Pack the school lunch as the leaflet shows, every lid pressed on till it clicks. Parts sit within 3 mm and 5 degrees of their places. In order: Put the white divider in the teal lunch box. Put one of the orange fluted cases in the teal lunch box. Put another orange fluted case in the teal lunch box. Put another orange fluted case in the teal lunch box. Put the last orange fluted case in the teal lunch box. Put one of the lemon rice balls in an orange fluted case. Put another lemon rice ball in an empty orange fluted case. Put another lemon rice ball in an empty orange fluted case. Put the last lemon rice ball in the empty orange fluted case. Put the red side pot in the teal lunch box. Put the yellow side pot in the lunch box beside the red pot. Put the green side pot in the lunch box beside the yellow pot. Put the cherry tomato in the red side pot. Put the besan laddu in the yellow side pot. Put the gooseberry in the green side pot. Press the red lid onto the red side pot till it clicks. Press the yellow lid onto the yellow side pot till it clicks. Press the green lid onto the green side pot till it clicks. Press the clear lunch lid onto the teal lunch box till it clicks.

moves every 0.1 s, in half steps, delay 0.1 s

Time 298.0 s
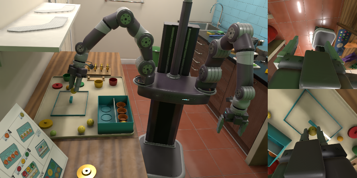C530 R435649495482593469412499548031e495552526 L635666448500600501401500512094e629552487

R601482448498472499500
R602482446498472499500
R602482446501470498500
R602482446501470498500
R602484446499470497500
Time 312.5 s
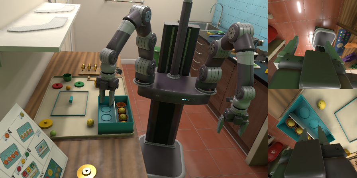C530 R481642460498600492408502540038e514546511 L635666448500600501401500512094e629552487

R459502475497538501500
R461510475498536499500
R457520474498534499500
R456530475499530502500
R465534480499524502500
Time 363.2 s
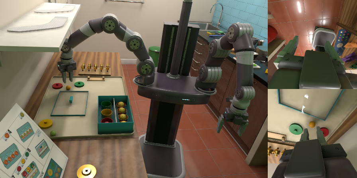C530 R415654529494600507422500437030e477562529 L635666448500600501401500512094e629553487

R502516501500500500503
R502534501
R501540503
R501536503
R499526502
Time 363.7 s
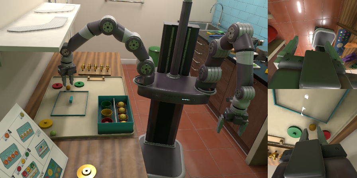C530 R414662529495600507422500437033e474566529 L635666448500600501401500512094e629553487

R501516503
R502506501
hold
hold
hold
R502498501500500500497
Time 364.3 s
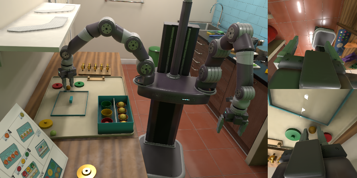C530 R414664529495600507422500437033e473567529 L635666448500600501401500512094e629553487

R502498501500500500496
hold
R502498501500500500497
hold
R502498501500500500497
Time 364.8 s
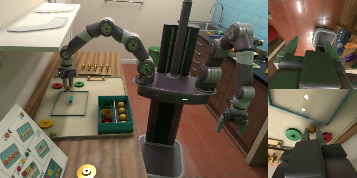C530 R414664529495600507422500437026e473567529 L635666448500600501401500512094e629553487

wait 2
R505482498
R510456494
R526446475499504502500
R553456449500512500500
R575468428500518500500
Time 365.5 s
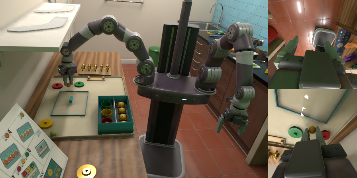C530 R417658527494600507422500438025e477563528 L635666448500600501401500512094e629553487

R583474421500520500500
R586476420498520499500
R586478420499518497500
R587478419499518497500
R584476419498518499500
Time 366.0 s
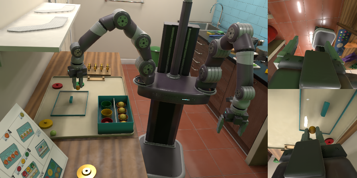C530 R439651506495600508412500453025e495552519 L635666448500600501401500512094e629553487

R586476420498518499500
R587476419499520497500
R585478418497520496500
R584480419497518496500
R583486421498518499500
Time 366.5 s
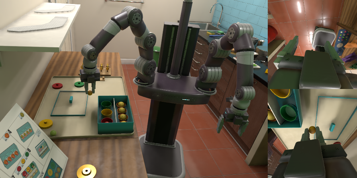C530 R459645487496600509406499467025e506549515 L635666448500600501401500512094e629553487

R582494423498518499500
R574500430496516498500
R561504442497514496500
R547504457499510497500
R532504472499506497500
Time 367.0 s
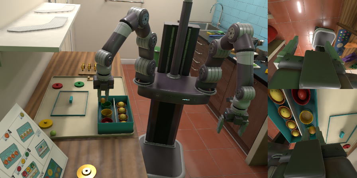C530 R479644467498600509402499482025e513549508 L635666447500600501401500512094e629553487

R519502485498504499500
R507500495
hold
hold
hold
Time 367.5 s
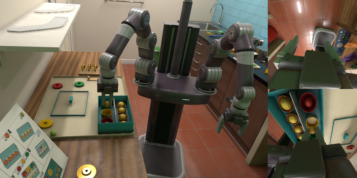C530 R482645464498600509401500484025e513549507 L635666448500600501401500512094e629553487

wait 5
R499498502
hold
hold
hold
R501522503
R498544504
R498550504
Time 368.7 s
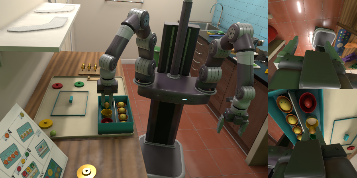C530 R482648464498600509401500484025e513549507 L635666448500600501401500512094e629553487

R499544502
R501532503
R503522504
hold
R502502501
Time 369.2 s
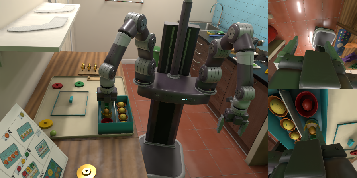C530 R482658465498600509401500484025e510553502 L635666447500600501401500512094e629553487

hold
hold
R501498503500500500505
hold
hold
hold
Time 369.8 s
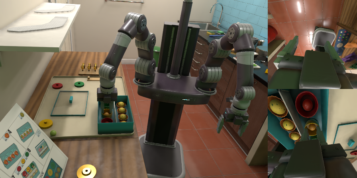C530 R482658464498600509401500484030e510553502 L635666447500600501401500512094e629553487

R499494502
R499468502
R496442498
R478432486494504499500
R452442471487506500500
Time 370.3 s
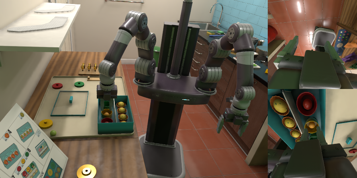C530 R481652464498600509401500484030e511551504 L635666447500600501401500512094e629553487

R424466455482510500500
R406490443479512501500
R399508439478514500500
R399516439475514501500
R400522440475514501500
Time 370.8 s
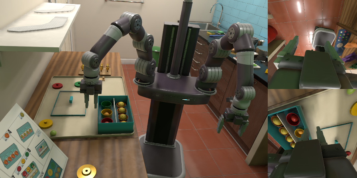C530 R462645452500600493400499494030e502554501 L635666447500600501401500512094e629553487

R400524440474514502500
R404524442475514501500
R410522447477512502500
R423520454479510502500
R439516462483508503500
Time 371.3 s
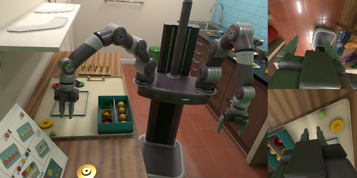C530 R437650436498596473400500505030e485568494 L635666448500600501401500512094e629553487

R457510474488506501500
R474506485493504501500
R488502492495504502500
hold
hold
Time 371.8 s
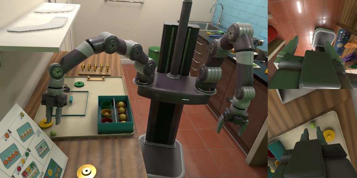C530 R427653430497594465401500510030e479577492 L635666448500600501401500512094e629553487

hold
hold
hold
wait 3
R503516495500500500503
R502534487
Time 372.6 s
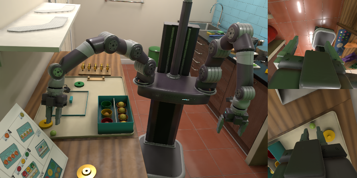C530 R427653429496593464401500511030e479576492 L635666448500600501401500512094e629553487

R501542485
R502536487
R502526492
R500516496
R501506498
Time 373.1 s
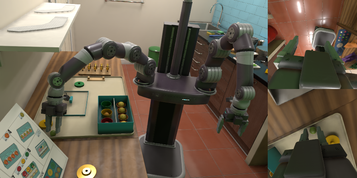C530 R427663426496593465401500511033e477582488 L635666448500600501401500512094e629553487

hold
hold
hold
R502498501500500500497
R502498501500500500496
hold
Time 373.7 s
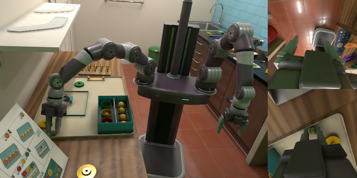C530 R427664425496593465401500511029e477583488 L635666448500600501401500512094e629553487

R501496503500500500497
hold
R501498503500500500497
hold
hold
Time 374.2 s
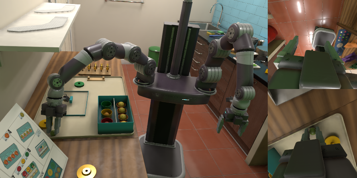C530 R427664426496593465401500511025e477583488 L635666448500600501401500512094e629553487

R505482503
R508458506
R524446523499496502500
R548452551499492502500
R568462573500490500500
R576468579501490498500
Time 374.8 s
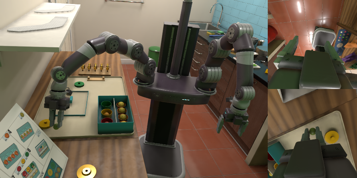C530 R431656431497593464400499508025e481574493 L635666447500600501401500512094e629553487

R578472580501488498500
R576474579501488498500
R575474581503488499500
R577474582503488499500
R579472583501488498500
